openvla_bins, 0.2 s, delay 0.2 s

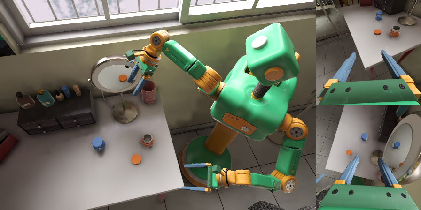R -98 -74 806, -46 61 64, -36 -79 50, 59. L 122 307 866, -86 16 49, 15 -84 53, 80. Camera 987, 3 -53 -85

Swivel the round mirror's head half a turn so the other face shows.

125 107 110 128 125 138 188 128 128 128 128 128 128 255
